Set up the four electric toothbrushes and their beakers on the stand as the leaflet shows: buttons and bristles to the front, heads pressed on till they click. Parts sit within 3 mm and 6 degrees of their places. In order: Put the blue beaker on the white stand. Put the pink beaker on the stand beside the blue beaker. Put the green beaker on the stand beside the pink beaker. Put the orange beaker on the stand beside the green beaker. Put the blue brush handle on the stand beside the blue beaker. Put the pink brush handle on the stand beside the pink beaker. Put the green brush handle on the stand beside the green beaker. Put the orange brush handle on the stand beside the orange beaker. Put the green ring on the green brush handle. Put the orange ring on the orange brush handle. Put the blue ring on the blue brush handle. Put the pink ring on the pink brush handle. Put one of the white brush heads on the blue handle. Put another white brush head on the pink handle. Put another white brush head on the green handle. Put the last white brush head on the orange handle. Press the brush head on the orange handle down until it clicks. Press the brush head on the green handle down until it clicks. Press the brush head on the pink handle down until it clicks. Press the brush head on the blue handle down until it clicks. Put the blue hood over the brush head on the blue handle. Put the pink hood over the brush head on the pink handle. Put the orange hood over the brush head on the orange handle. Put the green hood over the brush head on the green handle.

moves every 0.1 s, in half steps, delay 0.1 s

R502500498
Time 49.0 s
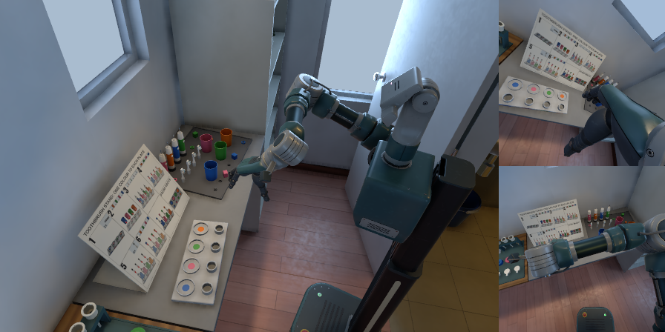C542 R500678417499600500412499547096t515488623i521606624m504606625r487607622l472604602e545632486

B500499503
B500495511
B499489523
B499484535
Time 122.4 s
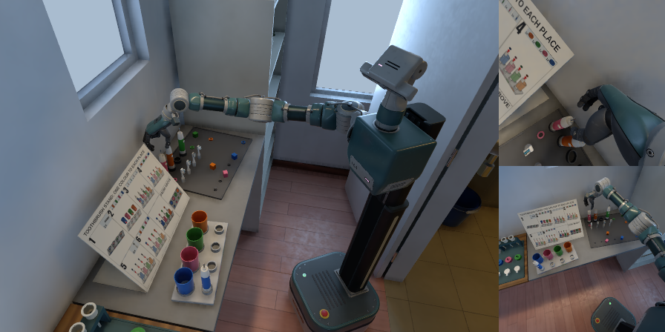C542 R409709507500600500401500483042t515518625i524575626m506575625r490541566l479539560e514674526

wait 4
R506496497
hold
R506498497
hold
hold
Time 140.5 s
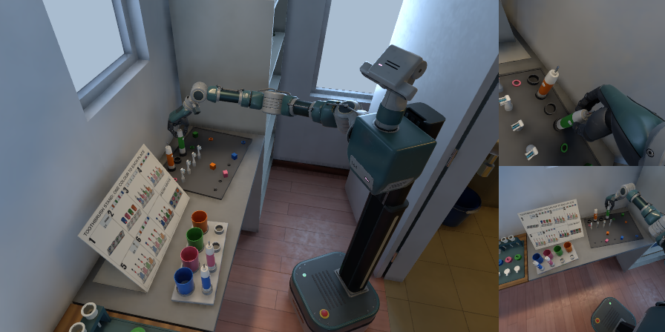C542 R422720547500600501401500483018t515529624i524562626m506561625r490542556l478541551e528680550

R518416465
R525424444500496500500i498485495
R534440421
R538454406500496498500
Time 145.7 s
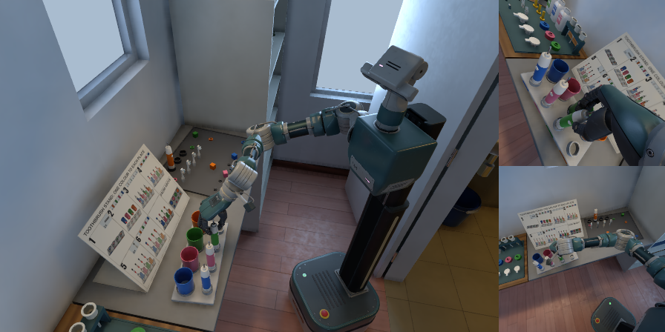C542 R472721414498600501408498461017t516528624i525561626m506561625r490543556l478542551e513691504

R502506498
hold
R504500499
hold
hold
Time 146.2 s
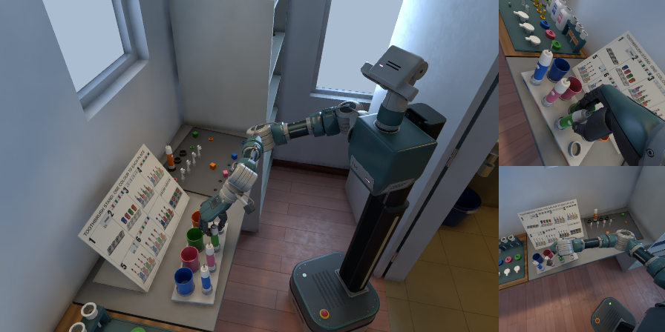C542 R472722414498600500408498461017t516528624i525561626m506561625r490543556l478542551e513692504

Rt502513496i498492497m500496498
Rt500499500i500499500m500499500
Ri500501500m500501500
Rt500499500i500502500m500502500
Rt500499500i500502500m500503500
Rt500498500i500502500m500503500
Rt500494500i500508500m500508500r500498503l500499503
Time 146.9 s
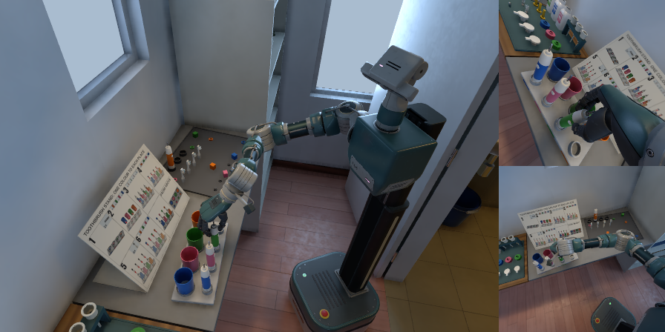C542 R472722414498600501408498461023t516526625i525564626m506564625r490543556l478542551e513692504

Rt500496500i499507500r500497504
Rt500499500i499504500r500498506l501498506
Rl501499504
R502488498t500497500i500504500m501504500l500500503
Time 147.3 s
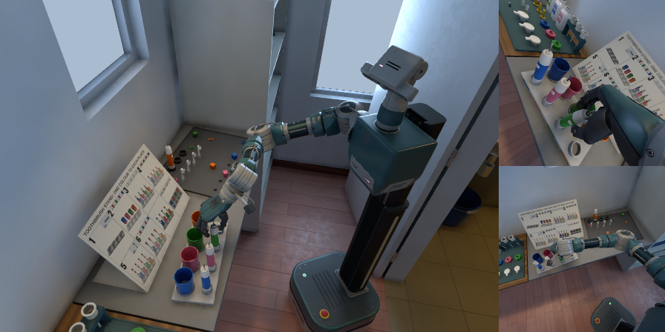C542 R472722414498600501408498461034t515522625i524571626m506571625r490540561l478539556e513693504

R502470498m501504500r500500502l500500502e494482499
R502452500r500500502e490472499
R501442506r500500502
R491446521m500501500r500500502l501500501
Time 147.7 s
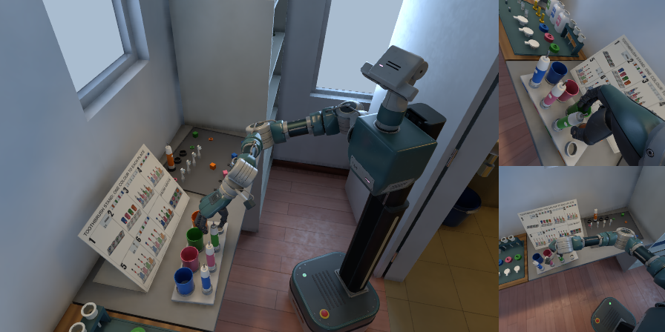C542 R472716414498600500408498461041t515519625i524575626m507575625r490540564l478539558e512689504

R479462541500502500500
R467482567500504500500
R457492584500504500500l500500501
R450494595500506500500
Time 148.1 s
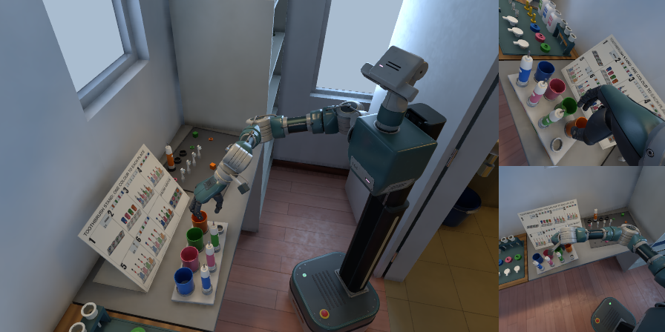C542 R466709424498600501407498462041t515519625i524575626m507575625r490540566l479539559e512686509

R449494600500506500500e515488571
R449494602500506500500
R449492602500506500500
R449494600500508498500
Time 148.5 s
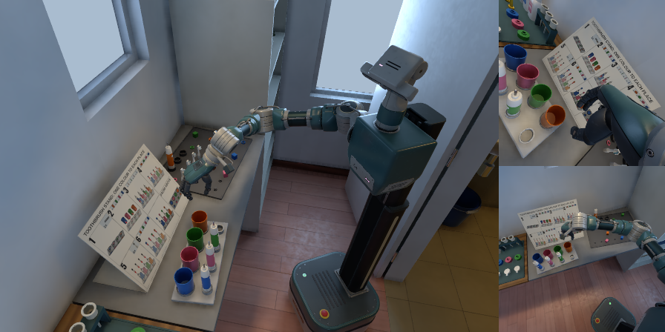C542 R455708445498600500406498466041t515519625i524575626m507575625r490540566l479539560e515684524

R447494600500508500500
R447494600500508500500
R449494602500508500500
R449494602500508500500e515482536
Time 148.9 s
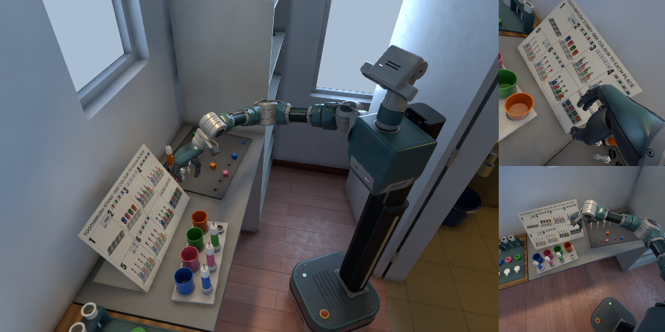C542 R443708466499600500404499471041t515519625i524575626m507575625r490540566l479539560e519682534

R449494600500506500500
R447492600500506500500
R447494600500506500500
R447494602500508500500
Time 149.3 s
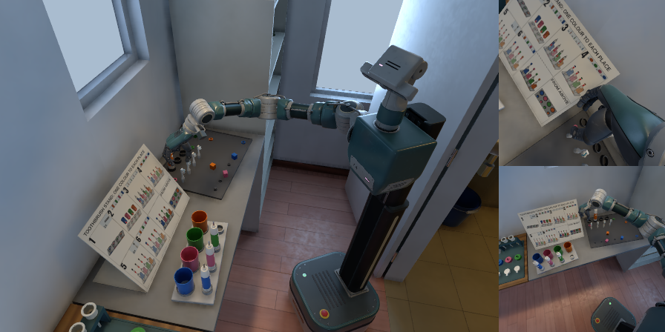C542 R432707487500600500403500476041t515519625i524575626m507575625r490540566l479539560e521679540

R449494600500508500500
R452494593500506502500
R457494584500504502500
R463496573500504502500
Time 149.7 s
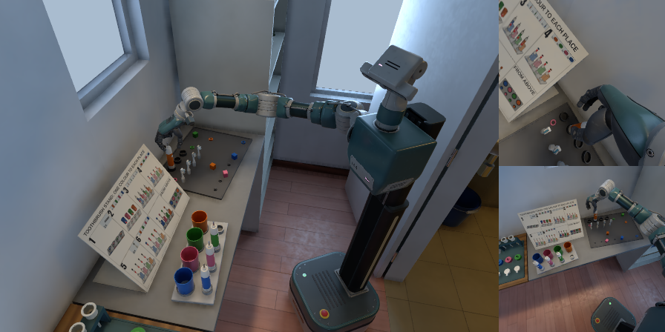C542 R421706507500600500402500480041t515519625i524575626m507575625r490540566l479539560e521677541

R471500558
R480504543
R488508528502502500500
R494510517
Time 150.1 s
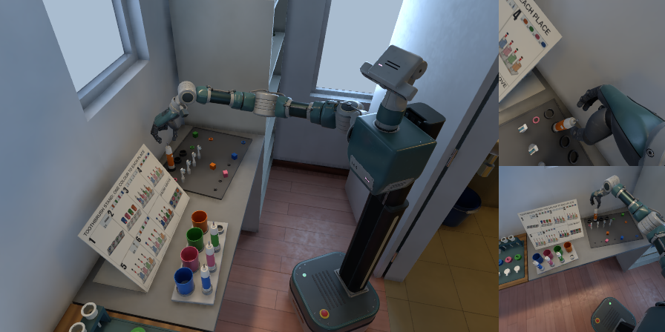C542 R415707519500600500402500482041t515519625i524575626m507575625r490540566l479539560e519675538

R499506506500502502500
R502502502
R504500499
hold
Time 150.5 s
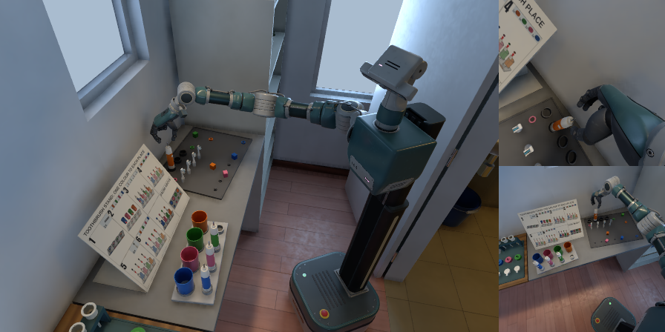C542 R414708520500600500402500483041t515519625i524575626m507575625r490540566l479539560e518675537

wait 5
R506496497
hold
hold
hold
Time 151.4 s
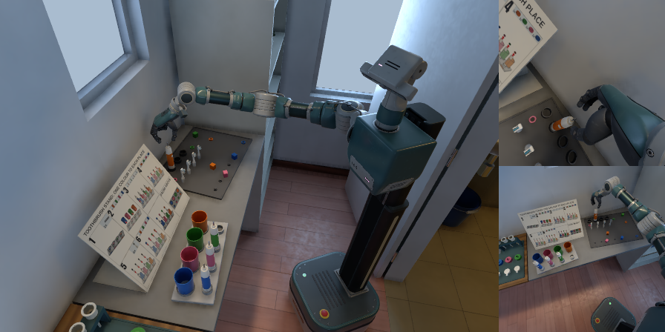C542 R414708520500600500402500483041t515519625i524575626m507575625r490540566l479539560e519675537

R504508499
R504520499500500498500
R504528499
R504530497
R504532497
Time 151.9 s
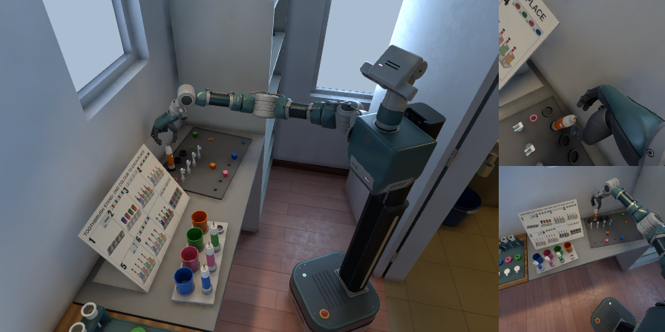C542 R414712520501600500402501483041t515519625i524575626m507575625r490540566l479539560e519676537

R504536497
R504536499e499508496
R504534497t500503500i500495500m500497500
R504530499t500505500i500493500m500495500
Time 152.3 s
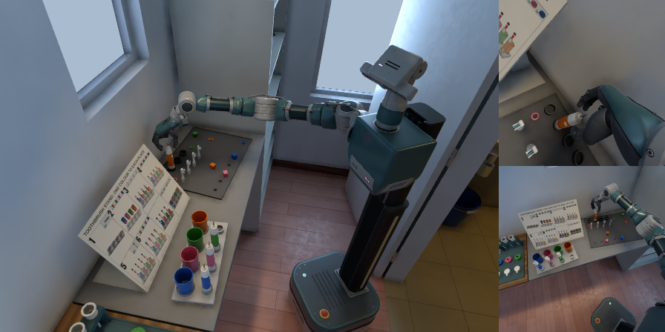C542 R414720520501600500402501483041t515519625i524575626m507575625r490540566l479539560e519679537

R504526497t500505500i500493500m500495500
R504512497t500505500i500493500m500495500
Rt500504500i500493500m500495500
Rt499504500i500493499m500495500
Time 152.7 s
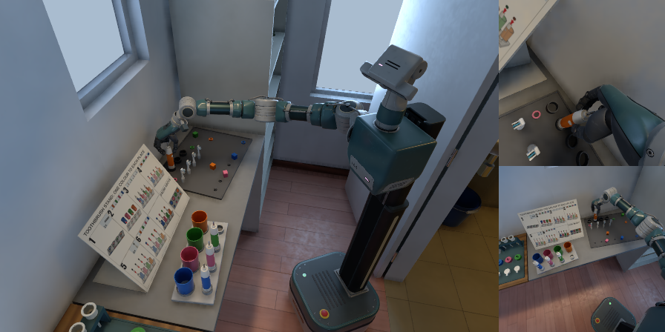C542 R414725520501600500402501483029t516524625i524567626m507570625r490540566l479539560e519681536

R504498499t499505500i500493499m500495500
Rt500500499i499498500m500495500
Rm500495500
Rt501503499i499497499m500500499
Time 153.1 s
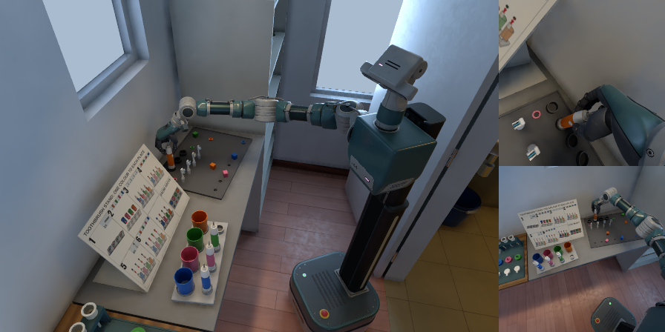C542 R414725520501600500402501483022t514526625i525562626m507564625r490540566l479539560e519681536

Rt501514498i499493498m499497499r500500499l500500499
Rt502523494i499490496m499494497r500500497l500500497
Rt502527491i498486495m499489495l501500497
Rt502525492r500500497
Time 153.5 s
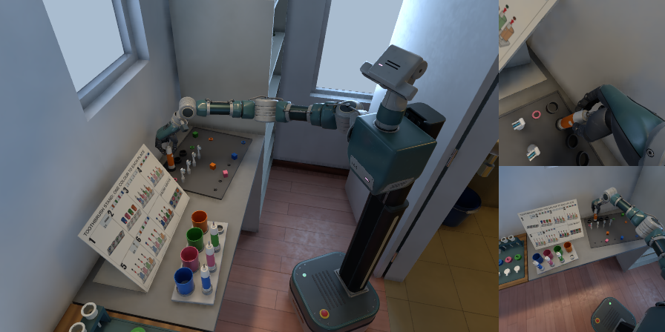C542 R414725520501600500402501483019t515528624i524561626m506563625r490540565l478539559e519681536

Rr500500497l501501498
R504494499t503520494i497488496m500491497l501500498
R504480499t502517495i497489496m500493497r500500497l500500498
R506458497l500500498
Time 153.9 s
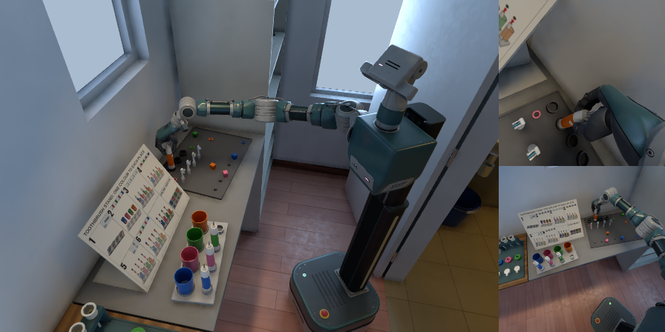C542 R414725520501600500402501483018t514529624i525561626m506562625r490540561l479540555e519681536

R507434493r500501497l500500498
R511418489t503519494i498488496m500492497l500501498
R522416471500498500500t503521494i498487496m500491497r500501498l500501498
R536422451500496500500t503524492i497486495m500490496r500501498
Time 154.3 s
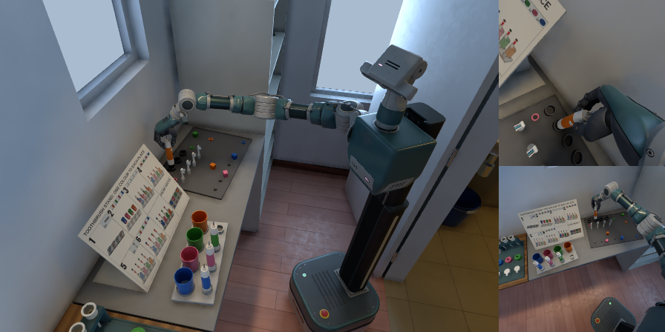C542 R414714519501600500402501483018t514528624i524561626m506562625r490541558l479540553e519677538

R551438431502494500500i497485495l500501499
R560450419502494500500r499501499
R565466409500494500500t503524492r499502499e508498515
R564474407500494500500
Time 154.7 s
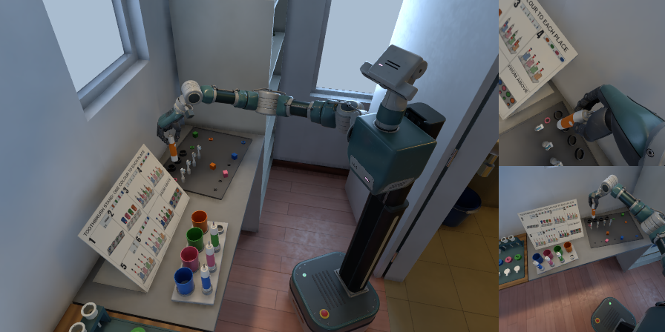C542 R423701507500600501402500479018t514529624i525560626m506562625r490542556l478541551e521675542

R566484404500494498500
R566488404500494498500
R566492404498494498500
R566492404498494500500
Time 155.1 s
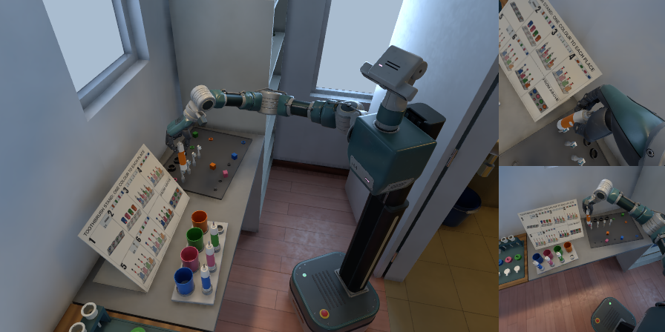C542 R437697486500600501403500475018t513529624i525560626m506562625r490543556l478542551e522676542

R566494404500494500500
R566494404500494500500t505525491m500489495e484502472
R566496404500494498500e481500466
R566496404500494500500e481504462
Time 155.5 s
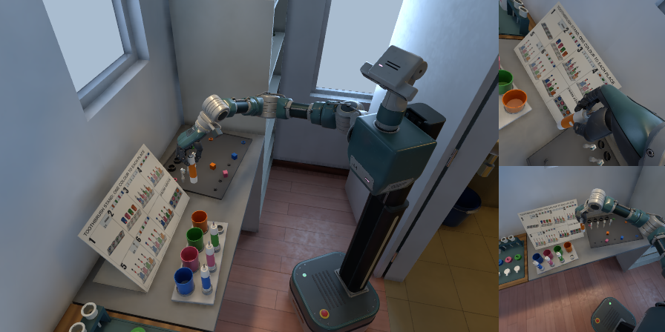C542 R449696469499600500404499472018t513529624i525560626m506562625r490543556l478542551e520677539

R566502404500494500500e480508458
R566508406500494500500
R565518409500494500500
R561530413500494500500
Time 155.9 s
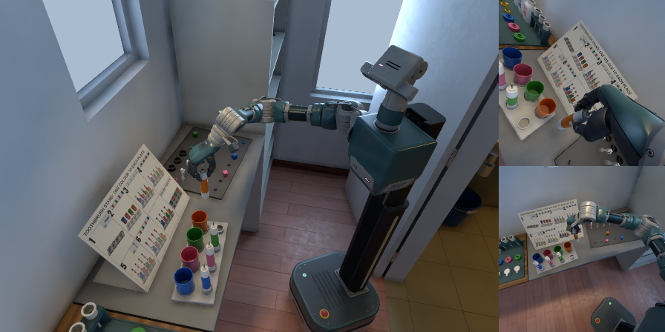C542 R462696450499600500405499468018t514529624i525560626m507562625r490543556l478542551e516678530

R551544427
R539554444500496498500
R526556466
R514550484500498500500
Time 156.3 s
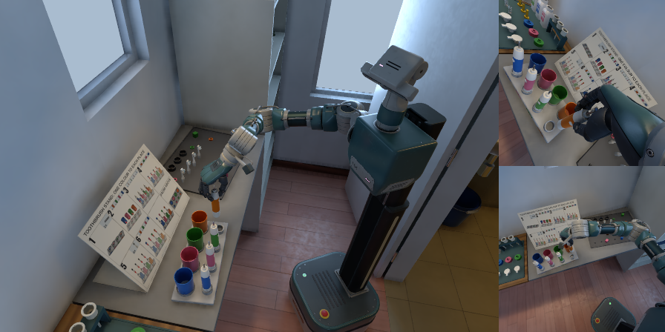C542 R472705435500600500406500465018t514529624i525560626m507562625r490543556l478542551e514683521

R505540495
R504528499500498500500
R502516500t505524492i496485494m499489495
R502508498
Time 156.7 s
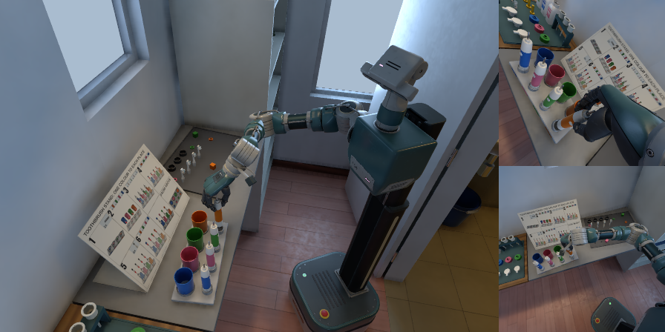C542 R474713433500600500407500464018t514529624i525560626m507562625r490543556l478542551e515688521

R502502498
R504500497500500502500
R504498499
hold
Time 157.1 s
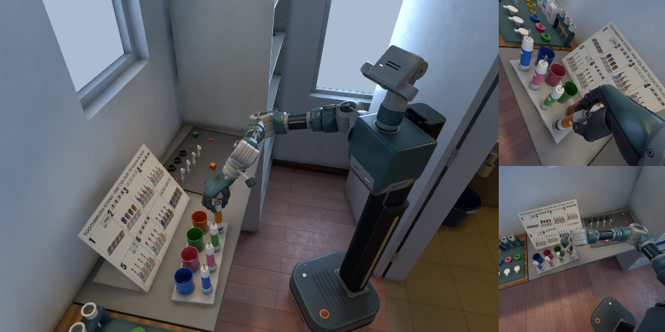C542 R474715433500600500407500463018t515528624i524561626m506562625r490543556l478542551e515688521

hold
hold
R502498498
R500498498
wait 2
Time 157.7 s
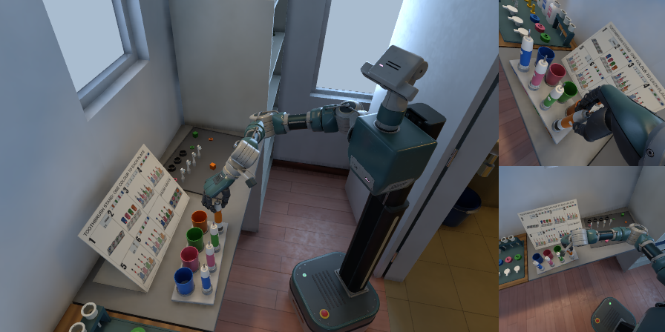C542 R474715433499600500407499463018t515528624i524561626m506562625r490543556l478542551e515688521

hold
R504506499
R504516499498500500500
R504522499e505506507
R502524498e503504506
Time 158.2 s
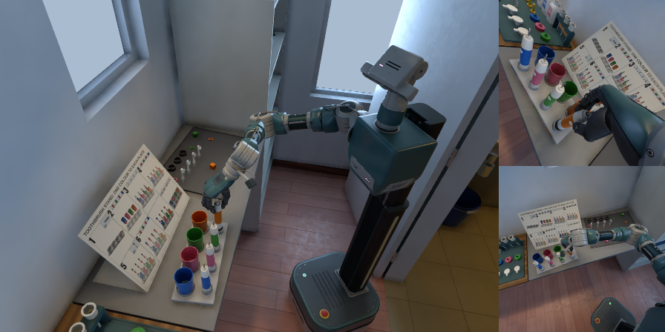C542 R474716433499600499407499463018t515528624i524561626m506562625r490543556l478542551e516689522

R502522498
R502520498
R502514500
R502510500
